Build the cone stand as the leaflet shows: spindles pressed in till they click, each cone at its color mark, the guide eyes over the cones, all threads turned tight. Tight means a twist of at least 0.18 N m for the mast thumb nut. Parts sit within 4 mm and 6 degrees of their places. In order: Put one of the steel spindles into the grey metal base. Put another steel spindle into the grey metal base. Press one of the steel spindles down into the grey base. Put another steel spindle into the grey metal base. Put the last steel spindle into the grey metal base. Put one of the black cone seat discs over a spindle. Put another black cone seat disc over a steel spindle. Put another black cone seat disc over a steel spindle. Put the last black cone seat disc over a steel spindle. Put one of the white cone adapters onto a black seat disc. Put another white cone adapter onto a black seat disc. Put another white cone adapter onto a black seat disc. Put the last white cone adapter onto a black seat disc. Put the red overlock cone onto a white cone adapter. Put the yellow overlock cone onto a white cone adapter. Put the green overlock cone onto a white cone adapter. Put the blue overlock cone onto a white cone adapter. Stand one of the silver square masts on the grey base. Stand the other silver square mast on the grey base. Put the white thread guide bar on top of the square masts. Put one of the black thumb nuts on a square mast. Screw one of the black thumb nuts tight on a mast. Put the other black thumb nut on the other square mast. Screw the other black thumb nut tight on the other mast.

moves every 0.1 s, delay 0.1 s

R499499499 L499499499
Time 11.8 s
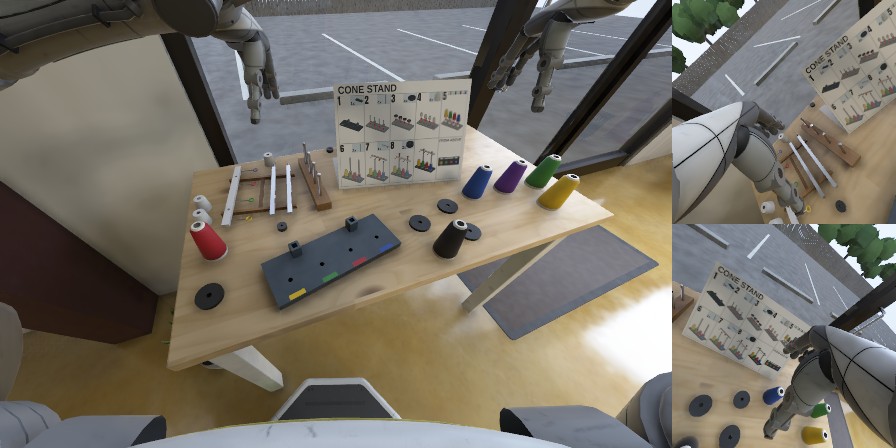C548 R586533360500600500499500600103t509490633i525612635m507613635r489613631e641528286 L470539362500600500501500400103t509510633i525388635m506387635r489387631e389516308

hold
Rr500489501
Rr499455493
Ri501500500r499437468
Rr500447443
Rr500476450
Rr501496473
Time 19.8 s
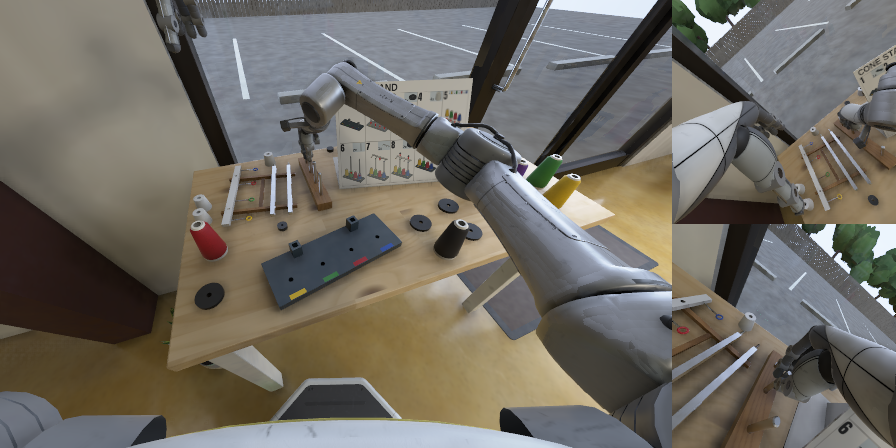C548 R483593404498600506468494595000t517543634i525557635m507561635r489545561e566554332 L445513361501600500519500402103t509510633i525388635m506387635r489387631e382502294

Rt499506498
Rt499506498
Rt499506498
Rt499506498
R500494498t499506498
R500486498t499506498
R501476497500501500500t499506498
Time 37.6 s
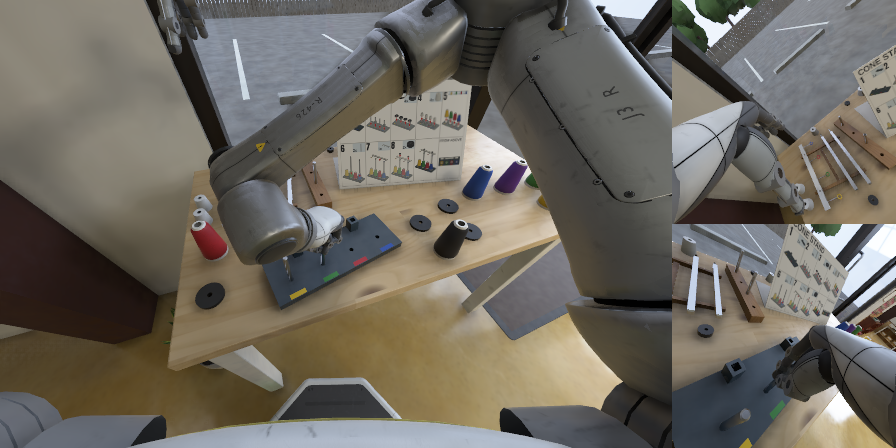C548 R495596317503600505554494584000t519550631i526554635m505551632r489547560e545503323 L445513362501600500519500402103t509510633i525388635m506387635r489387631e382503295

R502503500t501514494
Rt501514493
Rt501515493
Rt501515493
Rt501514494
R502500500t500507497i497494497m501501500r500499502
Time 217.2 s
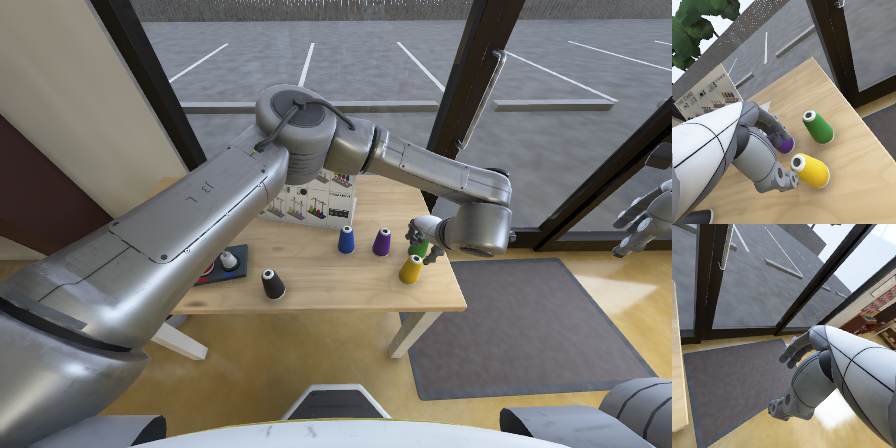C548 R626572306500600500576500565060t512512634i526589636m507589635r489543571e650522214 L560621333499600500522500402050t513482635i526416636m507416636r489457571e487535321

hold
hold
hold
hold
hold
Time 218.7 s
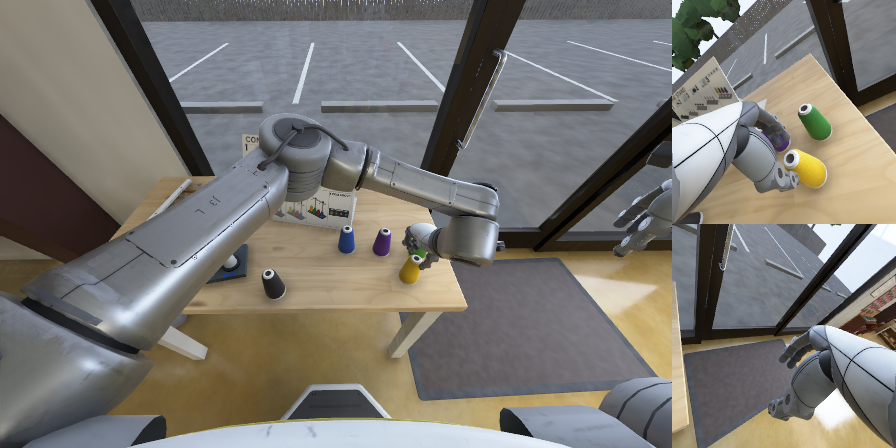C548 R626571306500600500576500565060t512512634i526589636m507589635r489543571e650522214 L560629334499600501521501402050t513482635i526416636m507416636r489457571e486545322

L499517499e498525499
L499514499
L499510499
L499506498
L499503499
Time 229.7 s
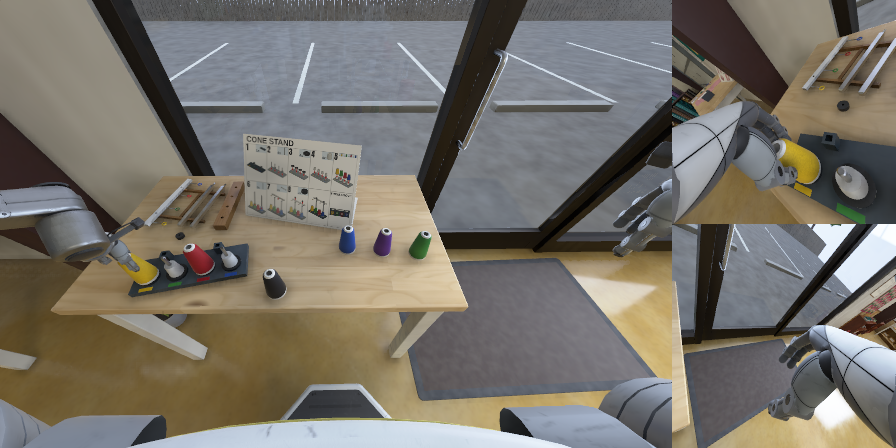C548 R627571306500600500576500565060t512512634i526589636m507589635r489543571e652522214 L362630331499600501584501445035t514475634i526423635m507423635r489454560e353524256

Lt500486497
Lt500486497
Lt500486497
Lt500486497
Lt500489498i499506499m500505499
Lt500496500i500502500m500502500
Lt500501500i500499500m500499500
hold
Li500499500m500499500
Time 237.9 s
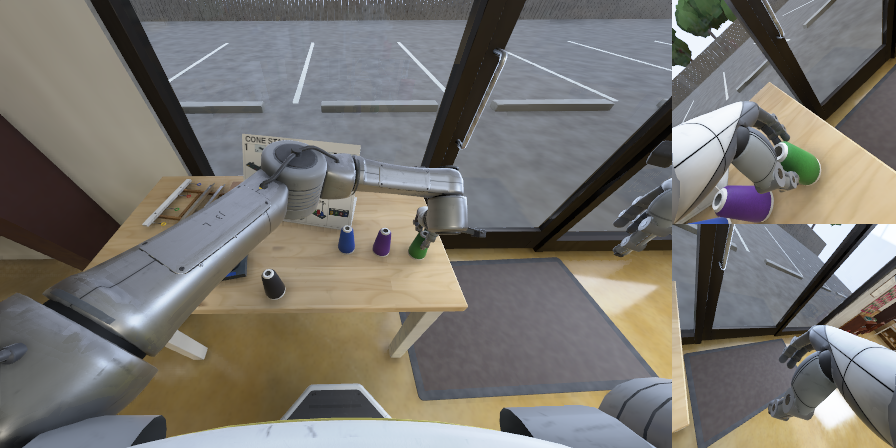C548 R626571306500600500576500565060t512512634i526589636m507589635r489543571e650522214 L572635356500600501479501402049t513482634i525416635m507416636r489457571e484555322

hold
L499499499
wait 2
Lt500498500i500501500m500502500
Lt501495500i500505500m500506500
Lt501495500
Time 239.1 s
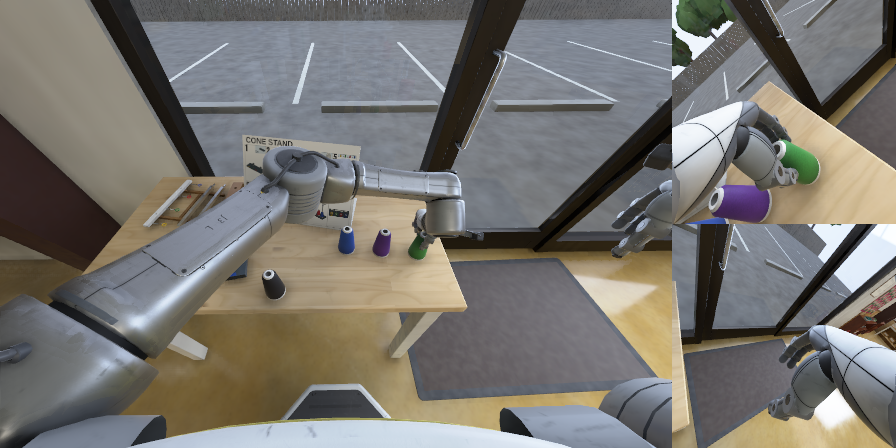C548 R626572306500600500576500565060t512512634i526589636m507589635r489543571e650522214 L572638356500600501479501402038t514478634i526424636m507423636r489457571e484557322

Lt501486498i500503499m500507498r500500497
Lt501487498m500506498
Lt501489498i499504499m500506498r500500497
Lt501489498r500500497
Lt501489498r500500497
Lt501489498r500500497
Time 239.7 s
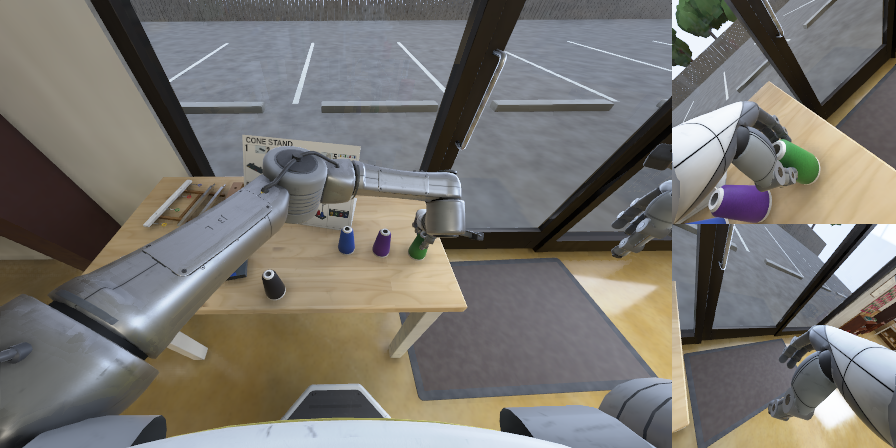C548 R626572306500600500576500565060t512512634i526589636m507589635r489543571e650522214 L572638356500600501479501402036t514476634i525424635m507424636r489457567e484557322

hold
Lt501489498r500499497
Lt501489498r500499497
L499498499t501489498
L499490499t501489498r500499498
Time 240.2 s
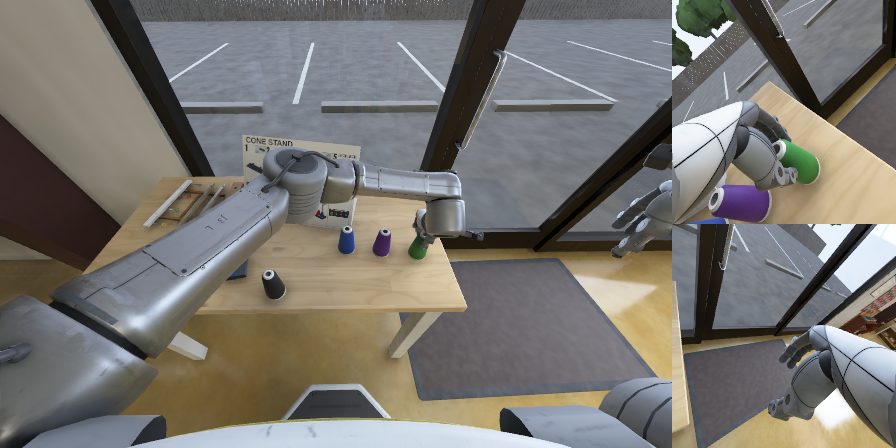C548 R626572306500600500576500565060t512512634i526589636m507589635r489543571e650522214 L572638356500600501479501402036t514476634i525424635m507424636r489456562e484557322

L499480499500499500500t501489498
L499469499500497500500t501489498r500498499
L498460499500495500500t501489498i500505499m500507498
L496454498500494500500t501487498
L492451498500493500500t501486497i499506499m500508497
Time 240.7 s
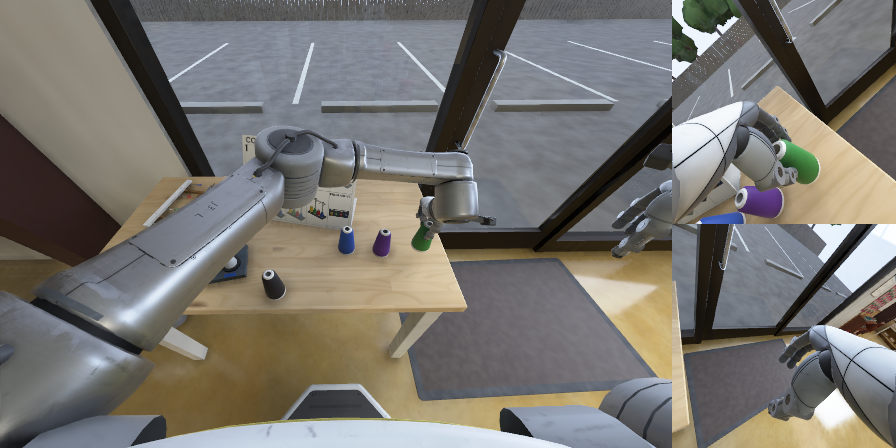C548 R626572306500600500576500565060t512512634i526589636m507589635r489543571e650522214 L572623356500600501485501401036t514476634i526424635m507424636r489454560e484549323

L480454497499493500500t501485497
L467460496499493500500t501485497m500509497e474476509
L456472495500493500500t501485497e466484511
L449482494500492501500t501485497
L446490493499492501500t501485497
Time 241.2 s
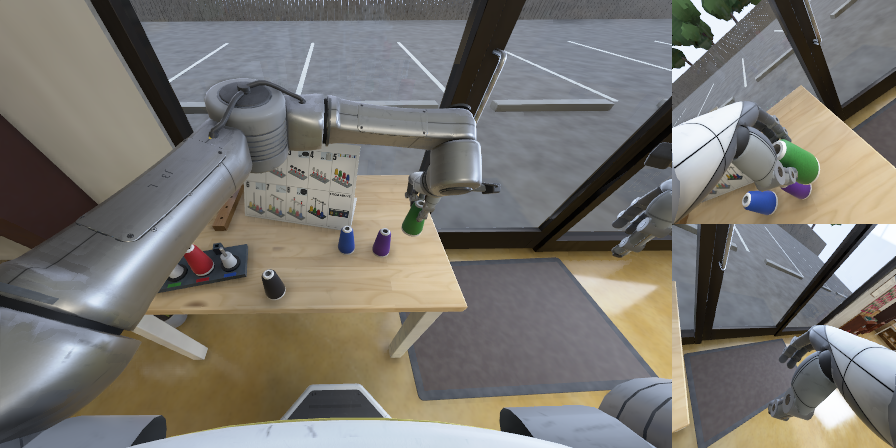C548 R626572306500600500576500565060t512512634i526589636m507589635r489543571e650522214 L557603354501600502498502400035t514476634i525424635m507424636r489454560e472535327

L446495493499493501500t501485497
L446498493499493501500t501485497
L445498493499493501500t501485497
L445498493499492501500t501485497
L445499493499492501500t501485497
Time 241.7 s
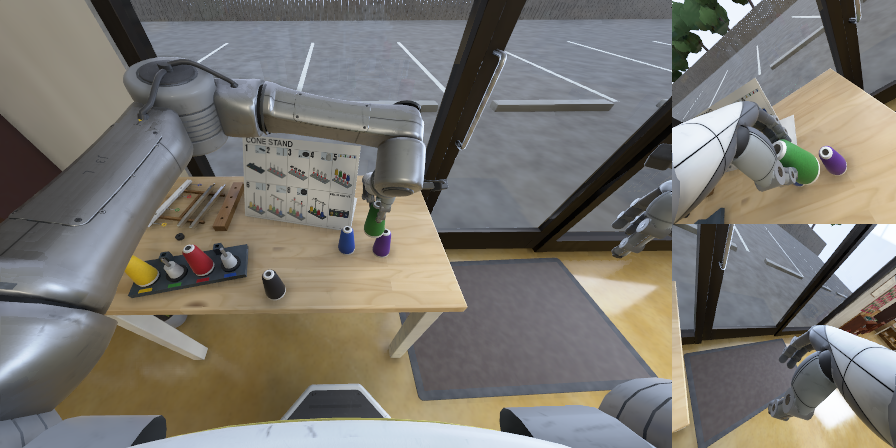C548 R626572306500600500576500565060t512512634i526589636m507589635r489543571e651522213 L528601351501600501511501401035t514476634i525424635m507424636r489454560e448529330

L445499493499493501500t501485497
L445499493499493501500t501485497
L445499493499492501500t501485497e456500492
L445498493499492501500t501485497
L445498493499493501500t501485497
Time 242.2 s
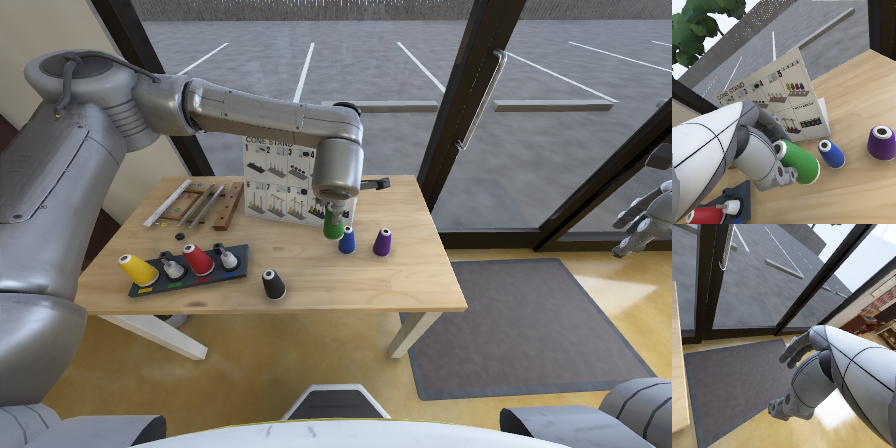C548 R626572306500600500576500565060t512512634i526589636m507589635r489543571e651522213 L502600348501600501524501403035t514476634i525424635m507424636r489454560e424527328

L445499494500493501500t501485497
L445499494500493501500t501485497
L445499493499492501500t501485497
L445499492499492501500t501485497
L446498493500493501500t501485497
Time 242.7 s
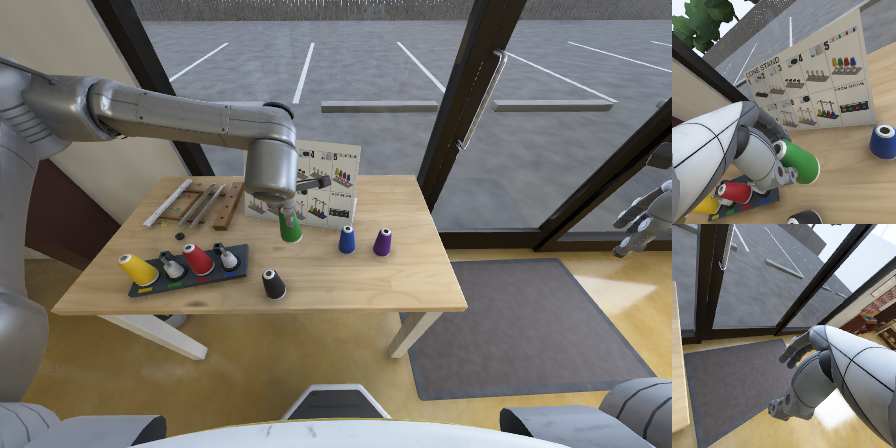C548 R626571306500600500576500565060t512512634i526589636m507589635r489543571e651522213 L470599345500600501538501408035t514476634i525424635m507424636r489454560e399524318

L446498493500493501500t501485497i499506498
L446499493499493500500t501485497
L446498493499493500500t501485497
L446498493500492501500t501485497
L446498493500492501500t501485497
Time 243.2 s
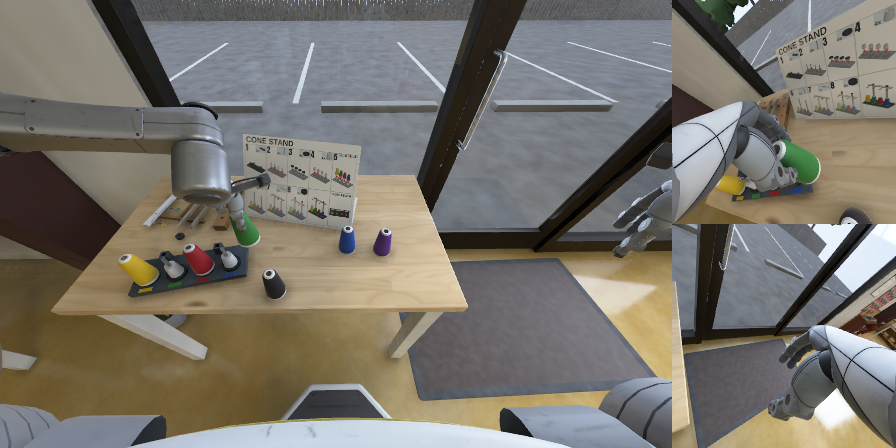C548 R627571306500600500576500565060t512512634i526589636m507589635r489543571e651522213 L444599342500600500549500413035t514476634i525424635m507424636r489454560e376523299

L447498493500493500500t501485497
L447498493500493500500t501485497
L447498494500493501500t500485497e479494457
L447498493500492501500t500485497e483493458
L447498493500492500500t500485497
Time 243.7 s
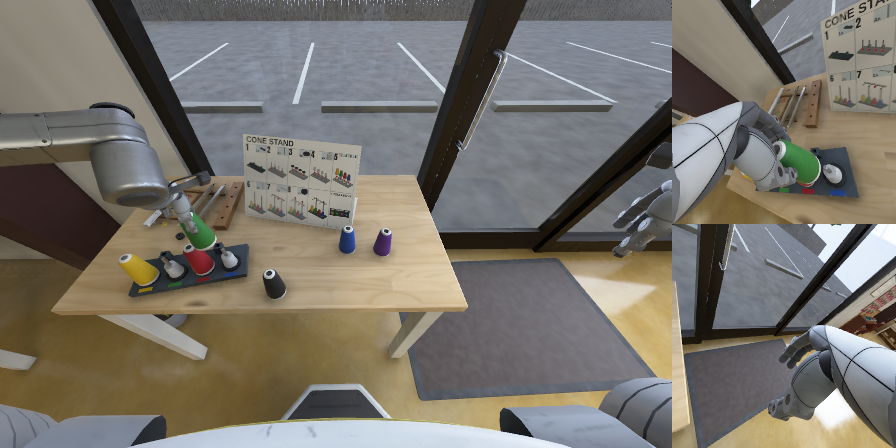C548 R627571306500600500576500565060t512512634i526589636m507589635r489543571e651522214 L412598339499600500561501421035t514476634i525424635m507424636r489454560e360520275

L447498493500493500500t500485497
L449499494501493500500t500485497
L454506494501493501500t500485497
L462513495500494501500t500485497
L477518497500496500500t500485497
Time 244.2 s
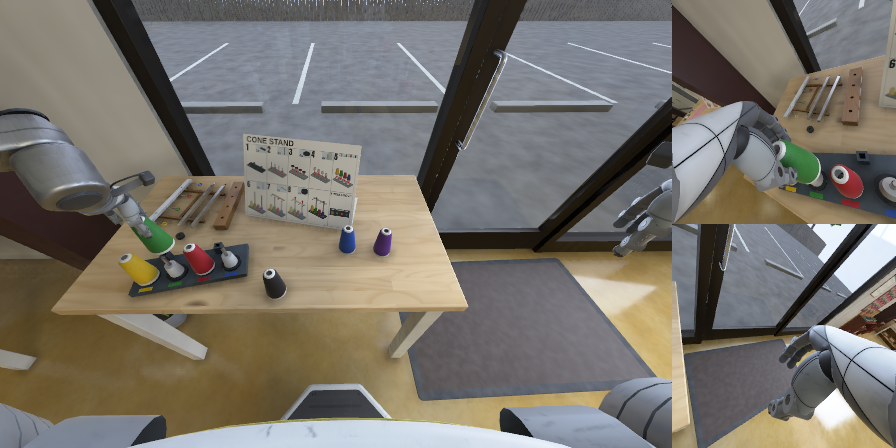C548 R627571306500600500576500565060t512512634i526589636m507589635r489543571e652522214 L385600336499600500571501430035t514476634i525424635m507424636r489454560e354519254

L491518498500497500500t500485497
L498514499t500485497i500506499
L501509499t500485497
Lt500485497
Lt500485497i499506499
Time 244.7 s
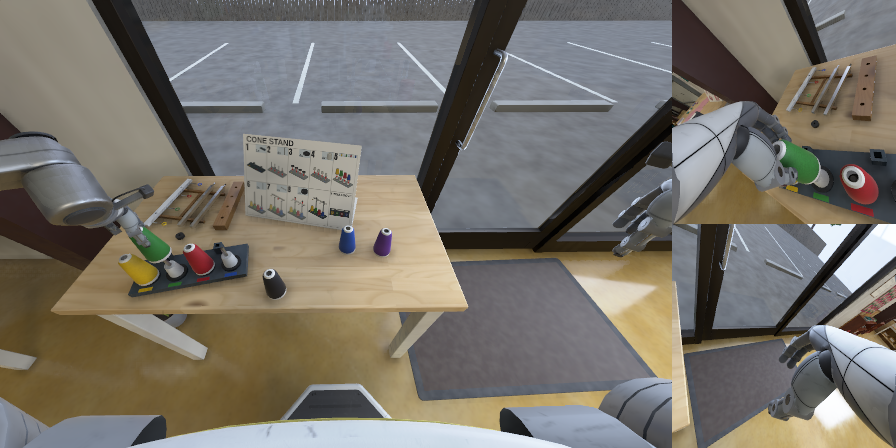C548 R627571306500600499576500565060t512512634i526589636m507589635r489543571e652522214 L381608336500600500574500433035t514476634i526424635m507424636r489454560e353521254

L500499499t500485497
Lt500485497
Lt500485497
Lt500485497
L501499499t500485497
L502499498t501485497
Lt501485497
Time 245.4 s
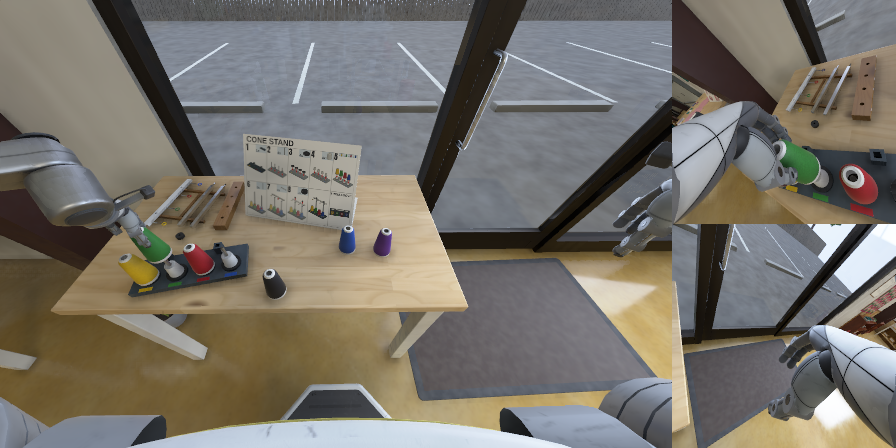C548 R627571306500600500576500565060t512512634i526589636m507589635r489543571e652522214 L381608336499600500574500433035t514476634i526424635m507424636r489454560e353521254

Lt501485497
Lt501485497
Lt501485497
Lt501485497
L500501498t501485497
L500502497t501485497
L500502497t501485497
L500503498t501485497
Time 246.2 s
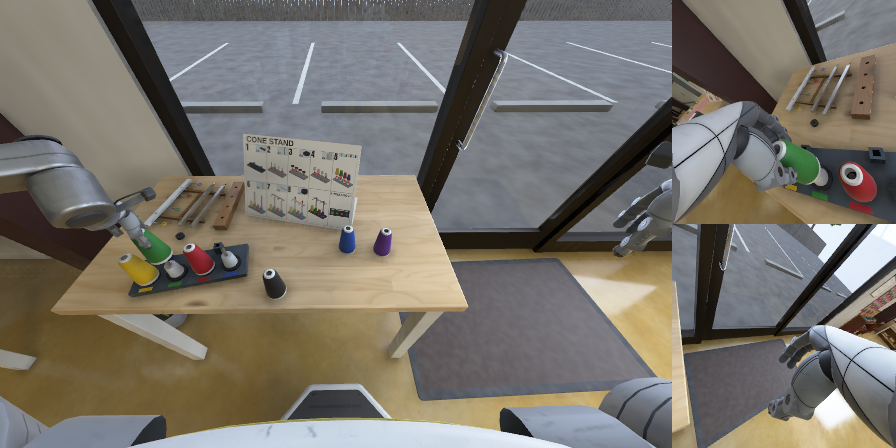C548 R627571306500600500576500565060t512512634i526589636m507589635r489543571e652522214 L381609335499600500574500433035t514476634i526424635m507424636r489454560e353521254

L500505499t501485497
L500506499t501485497
L500507499t501485497
L500510499t501485497
L500513499t501485497
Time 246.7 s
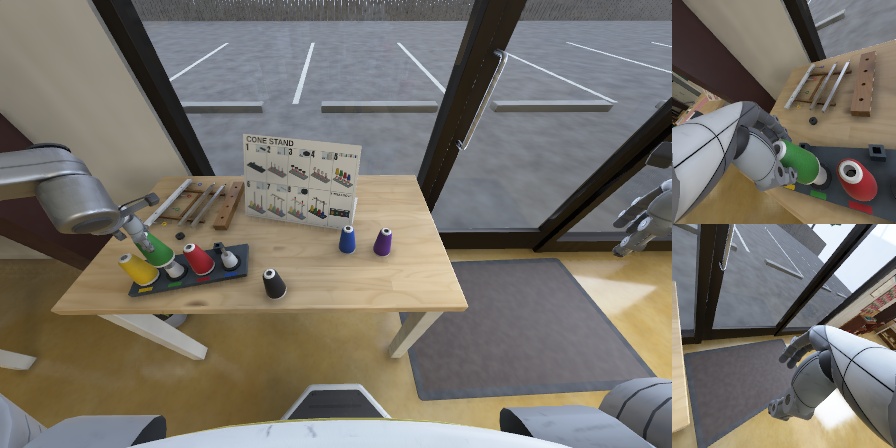C548 R627571306500600500576500565060t512512634i526589636m507589635r489543571e652522214 L381613335499600500574500433035t514476634i526424635m507424636r489454560e353522256

L500516499t501485497
L500519499t501485497
L500520499t501485497e501506511
L500520499t501485497e502505512
L500517499t501485497
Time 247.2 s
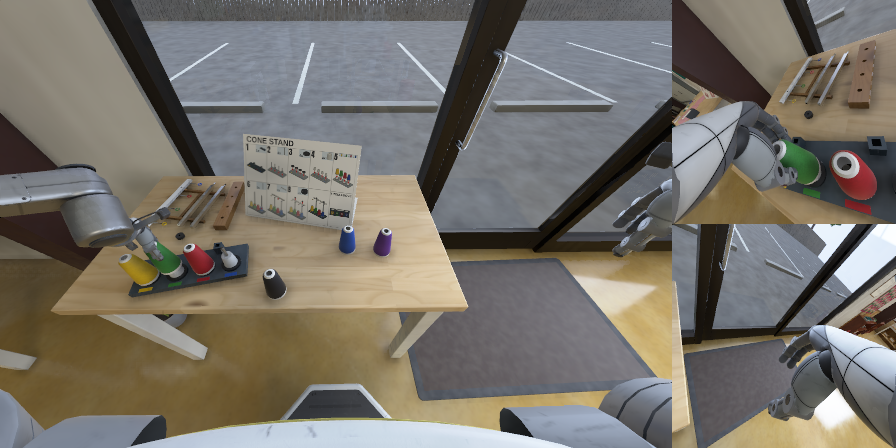C548 R627571306500600500576500565060t512512634i526589636m507589635r489543571e652522214 L381623335499600500574500432035t514476634i526424635m507424636r489454560e353526260

L501514499t501485497
L500510498t501485497
L500506499t501485497
L500503499t501485497
Lt501485497
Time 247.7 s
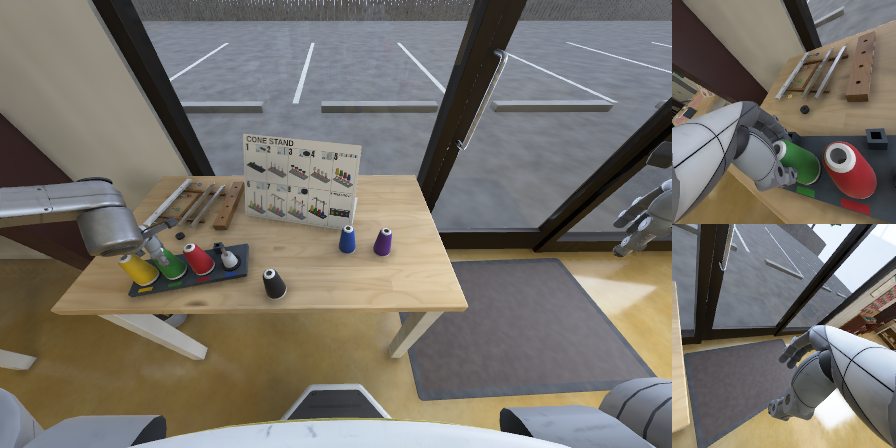C548 R627571306500600500576500565060t512512634i526589636m507589635r489543571e652522214 L381630335499600500574500432035t514476634i526424635m507424636r489454560e354528264

Lt501485497
L500499499t501485497
Lt501485497
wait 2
Lt501493499i499503500m500504499
Lt500501500i500501500m500501500
Li500499500m500499500
hold
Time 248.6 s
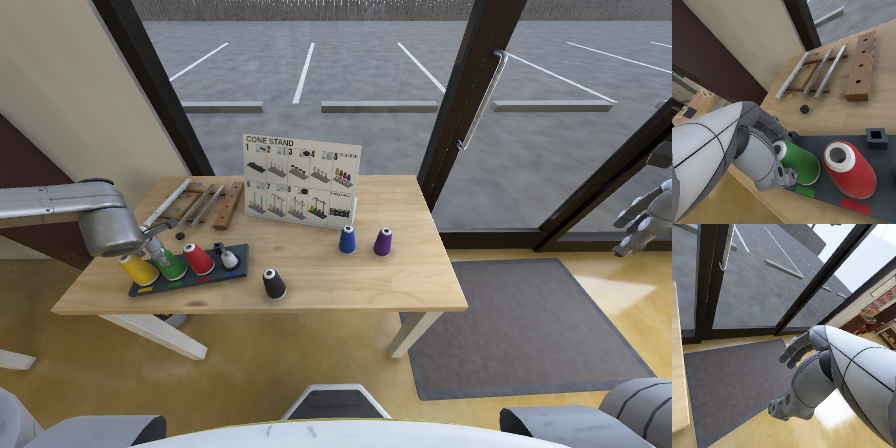C548 R627571306500600500576500565060t512512634i526589636m507589635r489543571e652522214 L381630335499600500574500433037t514478634i526424635m507424636r489454560e354529264

Lt500500499i500498500m500499500
Lt500501500m500499500
Lt499504500i500495500m500495500
L500500499t499505500i500495500m500494500r500502505
Lt500503500r500501506
Li500498500r500501506
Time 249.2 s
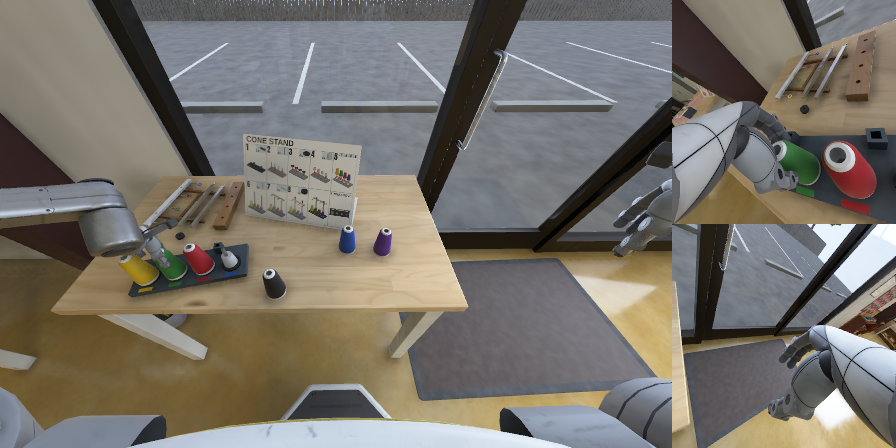C548 R627571306500600500576500565060t512512634i526589636m507589635r489543571e651522214 L381630335499600500574500433048t513482634i526418635m507417636r489455563e354529264

Lr500501506
hold
Lr500501503
hold
L500492499r500500501
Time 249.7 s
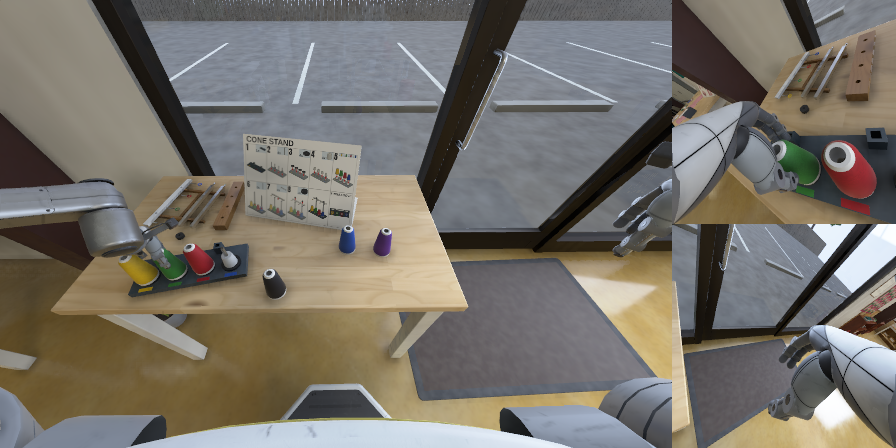C548 R627571306500600500576500565060t512512634i526589636m507589635r489543571e651522214 L381630335499600500574500433049t513482634i526417635m507416636r489456571e354529264

L500479499
L504466500
L511457501501501500500
L523463503500502500500
L538479507500502500500
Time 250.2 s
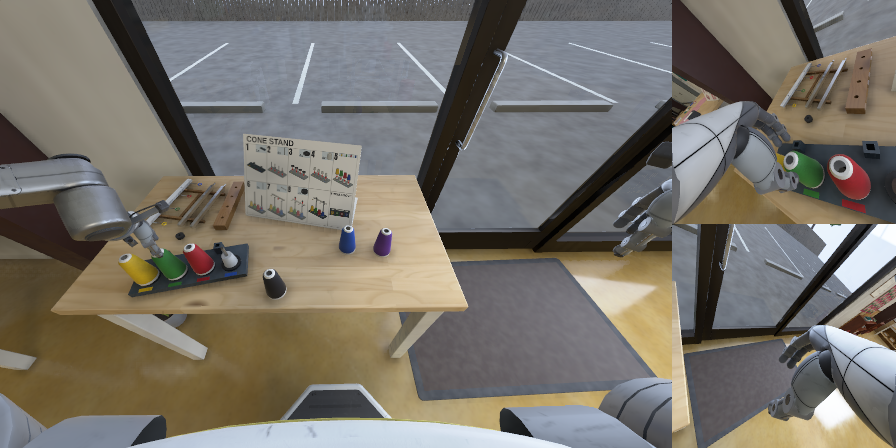C548 R627571306500600500576500565060t512512634i526589636m507589635r489543571e652522214 L385615336499600501573501432049t513482634i526417635m507416636r489456571e354524259

L549493511500502500500
L552499512499502500500e516505548
L552500511499502500500e520505550
L552500510500502500500e523507549
L552500509500502500500e528509549
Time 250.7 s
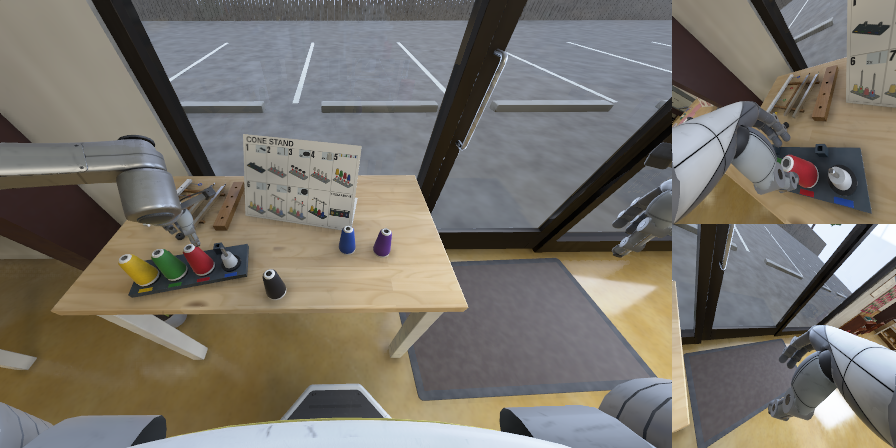C548 R627572306500600499576500565060t512512634i526589636m507589635r489543571e651522214 L411612341499600500571501429049t513482634i526417635m507416636r489456571e360526278

L552500509500502500500
L552501510500503500500
L552501511
L552500510500502499500
L551500510500502499500
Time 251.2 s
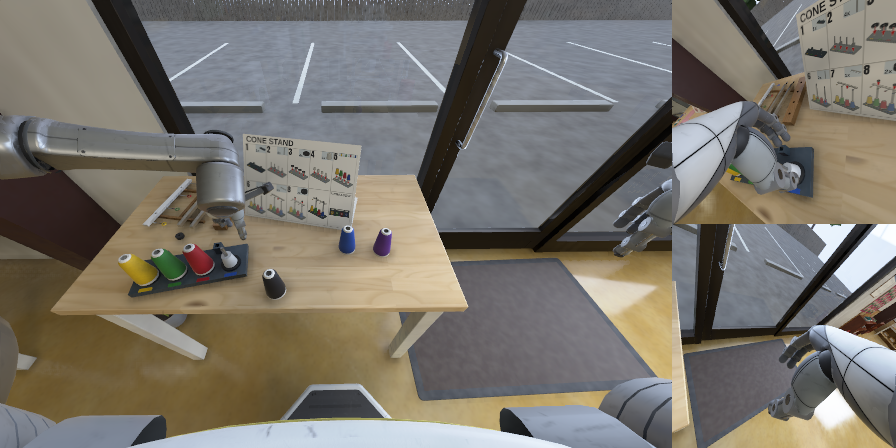C548 R627571306500600500576500565060t512512634i526589636m507589635r489543571e651522214 L440612347499600500568501427049t513482634i526417635m507416636r489456571e378530303

L550500509501502500500
L551500509501503500500
L551501510
L551501510500502499500
L551500510500502499500
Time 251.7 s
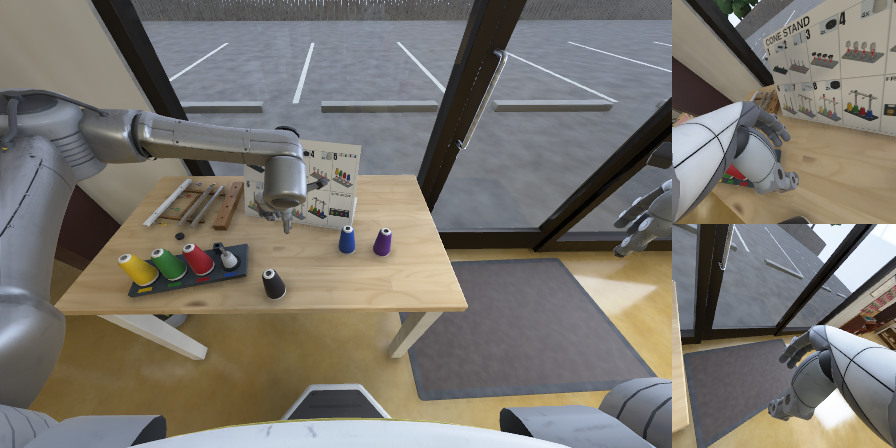C548 R626571306500600500576500565060t512512634i526589636m507589635r489543571e651522213 L468613353499600500565501424049t513482634i526417635m507416636r489456571e401535321

L550500510501503500500
L550500510
L550500509501502499500
L550501510501503499500
L550504510
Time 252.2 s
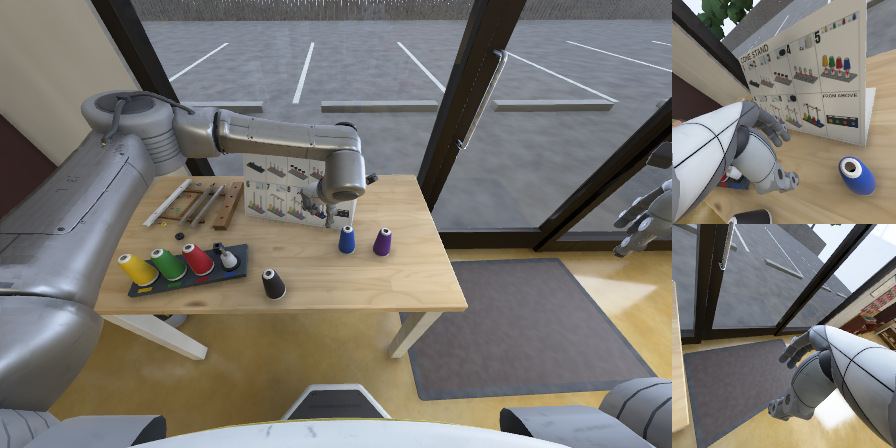C548 R626571306500600500576500565060t512512634i526589636m507589635r489543571e651522213 L496613359499600500562501422049t513482634i526417635m507416636r489456571e427539330

L542510508501502499500
L529517505501502499500
L514519503
L504517501
L499511499
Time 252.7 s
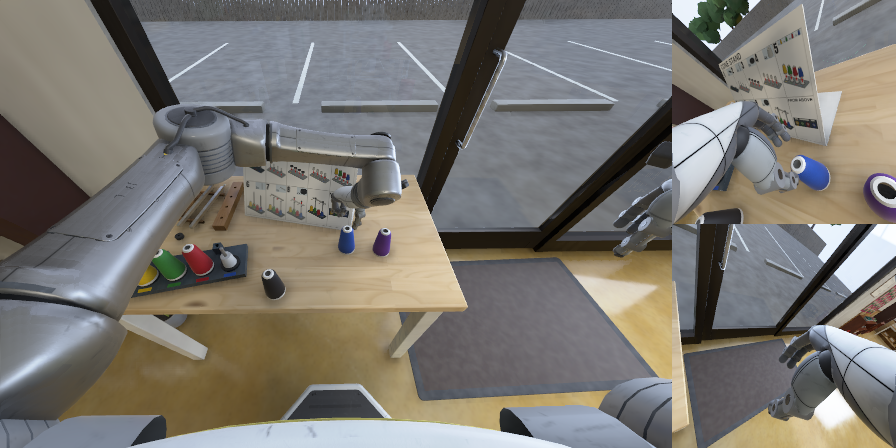C548 R626571306500600500576500565060t512512634i526589636m507589635r489543571e650522213 L513621362499600501560501420049t513482634i526417635m507416636r489456571e446544331

L498504499
hold
hold
hold
hold
hold
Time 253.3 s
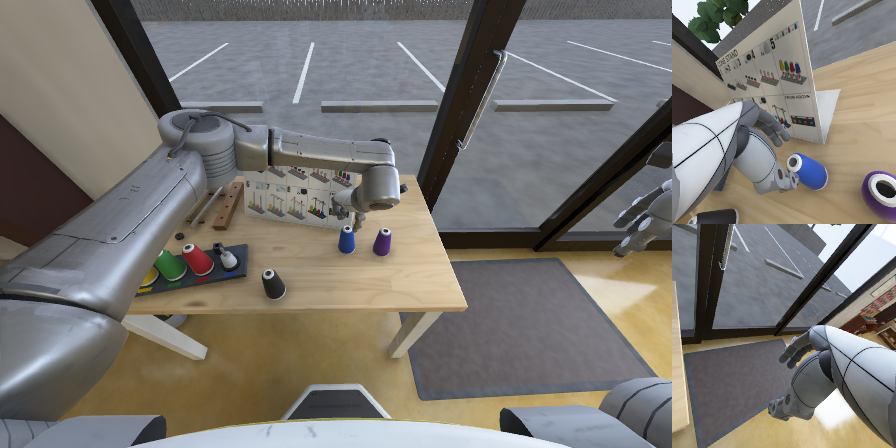C548 R626571306500600500576500565060t512512634i526589636m507589635r489543571e651522213 L513623362499600501560501420049t513482634i526417635m507416636r489456571e447546332

L497499499
hold
hold
hold
L500504498500501500500
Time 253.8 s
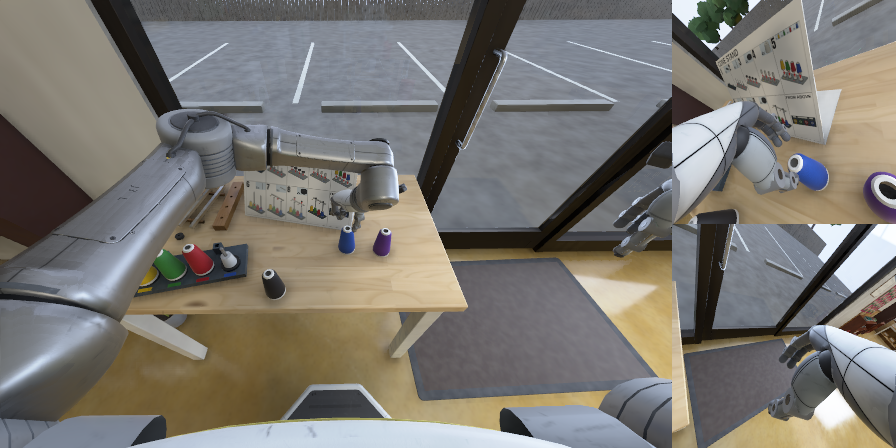C548 R626571306500600500576500565060t512512634i526589636m507589635r489543571e651522213 L513623362499600501560501420049t513482634i526417635m507416636r489456571e447546332

L500510497
L499515497499501499500
L499517498
L498518498
L499517499
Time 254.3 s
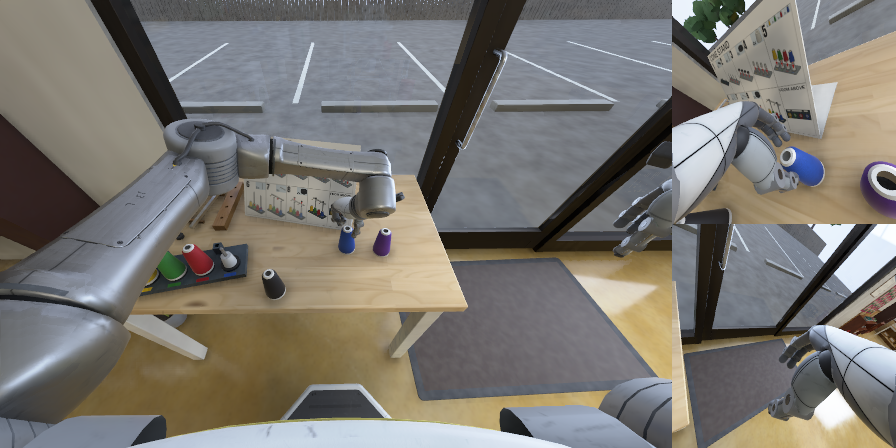C548 R626571306500600500576500565060t512512634i526589636m507589635r489543571e651522213 L513629362500600500559500419049t513482634i526417635m507416636r489456571e447550331

L500513499
L499509498
L499506499
L499504499
hold
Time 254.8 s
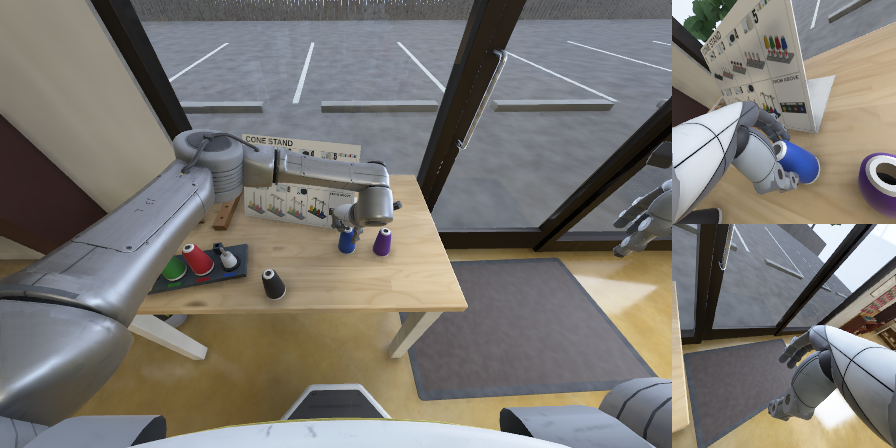C548 R626571306500600500576500565060t512512634i526589636m507589635r489543571e651522213 L513637362500600500559500419049t513482634i526417635m507416636r489456571e448554331

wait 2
Lt501496500i499503500m500505499
Lt501495500i499505500m500506499
Lt501495500i500505500m500506500
Lt501496500i500505500m500505500
Lt501496500i500505500m500501500
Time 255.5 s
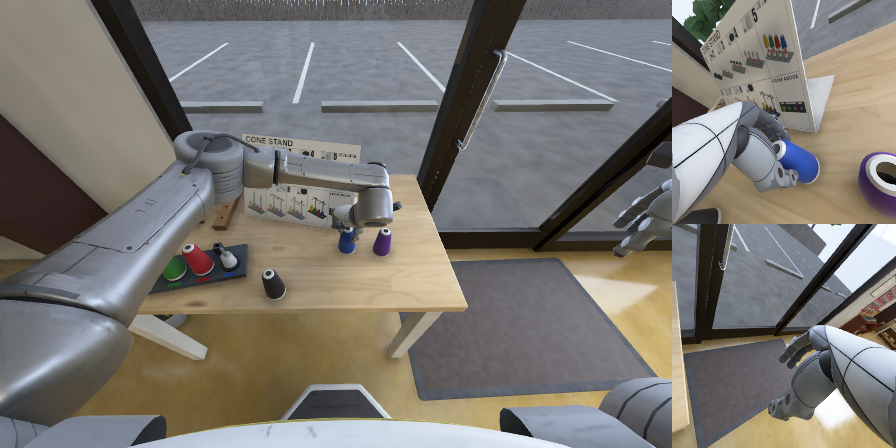C548 R626571306500600500576500565060t512512634i526589636m507589635r489543571e651522213 L513637362500600500559500419041t514479634i525420635m507421635r489456571e448554331

Lt500501500i500505500m500499500
Lt500498500i500501500m500502500
Lt501492499i500502499m500505499r500500498
Lt501490498i499502499r500500497
Lt501492499r500500497
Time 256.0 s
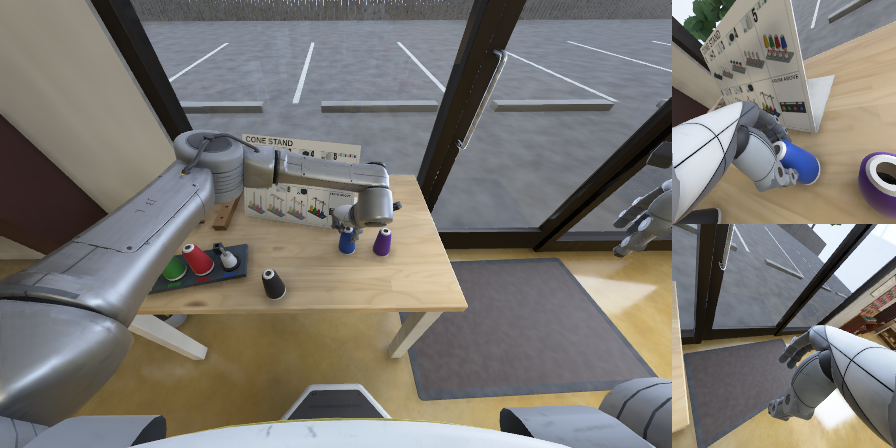C548 R626571306500600500576500565060t512512634i526589636m507589635r489543571e651522213 L513637362500600500559500419037t514477634i526424635m507423636r489456570e448554331

Lt500492498i499504499r500500497
Lt500491498m500505498r500500497
Lt500491498r500500497
Lt500490498r500500497
Lt500490499r500499497
Lt500491499r500499497
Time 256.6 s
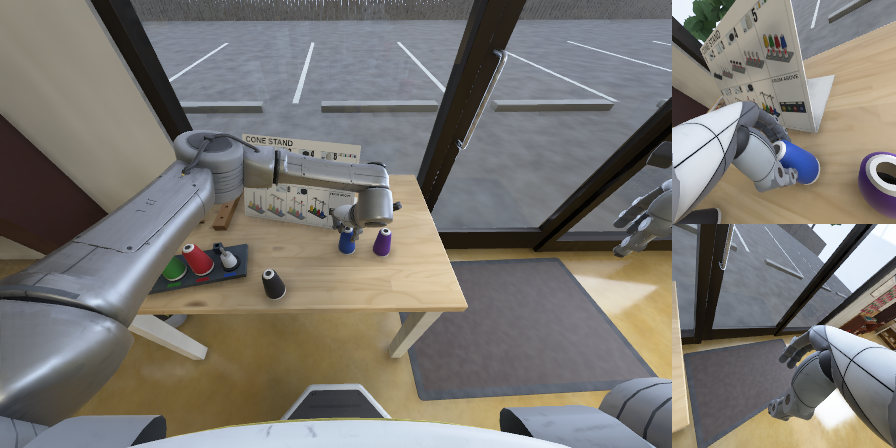C548 R626571306500600500576500565060t512512634i526589636m507589635r489543571e651522213 L513637362500600500559500419036t514477634i525424635m507423635r489456565e448554331

Lt500491499r500499497
L499494499t500491498r500499498
L498486499t500490498
L492477498t500490498r500498499
L483470496500501500500t500491499
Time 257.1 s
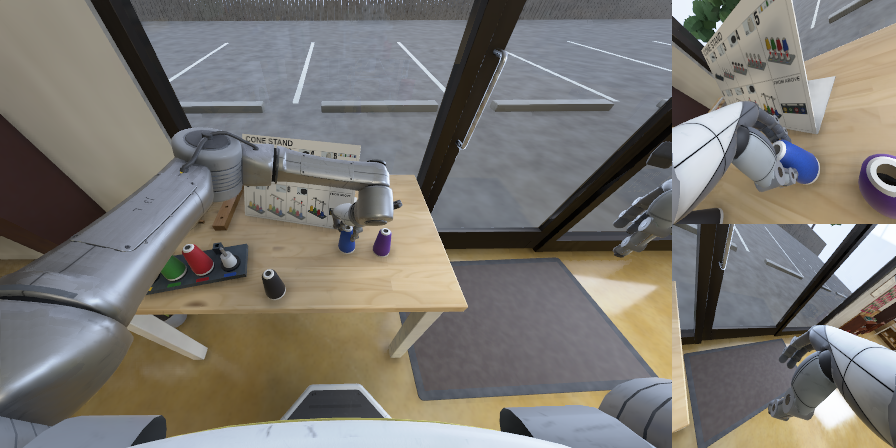C548 R626571306500600500576500565060t512512634i526589636m507589635r489543571e651522213 L513636361500600500559500419036t514477634i525424635m507423635r489455561e447552331

L471470493t500490498
L459476491500501500500t500488497i500505499m499506498e459485499
L451481490500502500500t500487497i500506499m499507498
L448483489t500486497
L448483489499501501500t500487497
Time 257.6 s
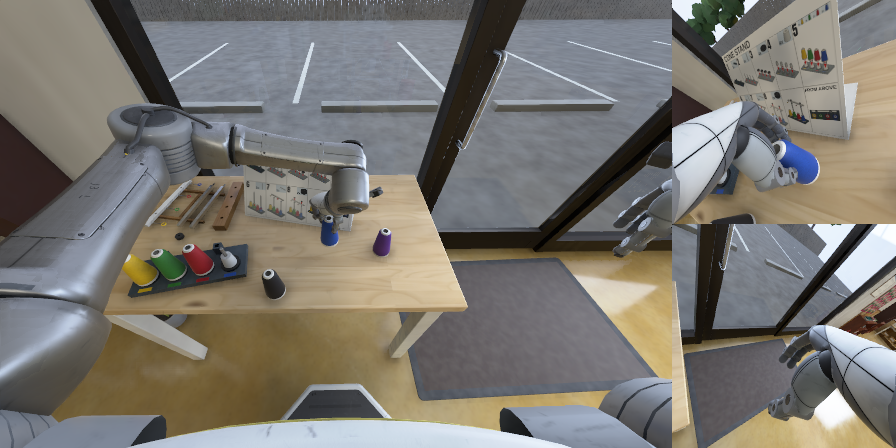C548 R626571306500600500576500565060t512512634i526589636m507589635r489543571e651522213 L496621358500600501557501418036t514476634i526424635m507423635r489453560e428543330

L448484488499502501500t500487497i499506499
L448484488t500487497
L447484489499501500500t500487498
L447483489499501500500t500487498
L447483489500501501500t500487498m500507498
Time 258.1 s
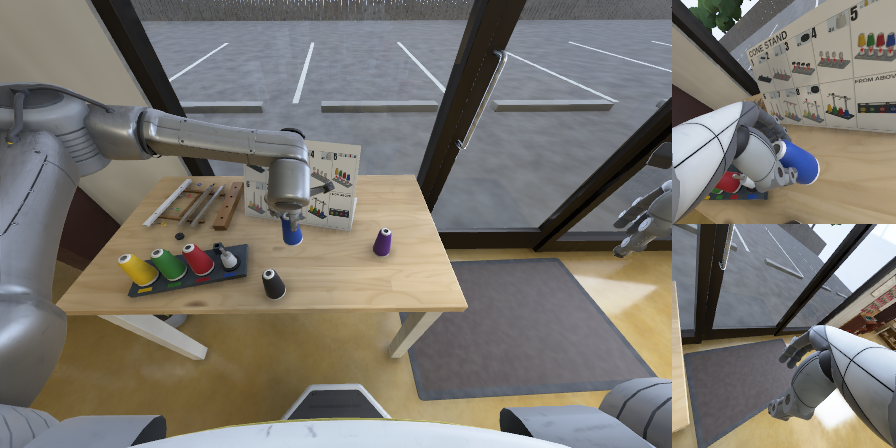C548 R626571306500600500576500565060t512512634i526589636m507589635r489543571e651522213 L468613353500600501554501416036t514476634i526425635m506423635r489453560e401533320

L448483489500502501500t500487497
L449484489t500487497
L449484489499501500500t500487497
L449484489499501500500t500487497
L451488489500501500500t500487497
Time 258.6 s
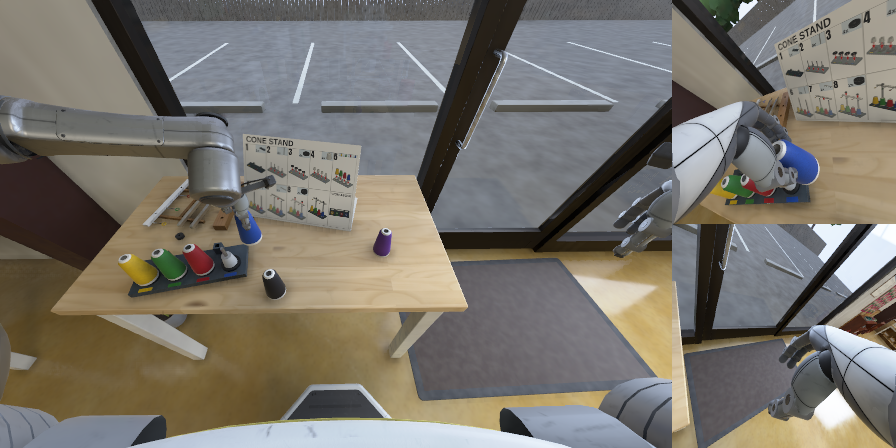C548 R627571306500600500576500565060t512512634i526589636m507589635r489543571e651522213 L443605348500600501552501414036t514476634i526425635m507423635r489453560e375524299

L455496490500501500500t500487497
L466506492500501500500t500487497
L482514496500501500500t500487497
L494516499t500487497
L499512500t500487497
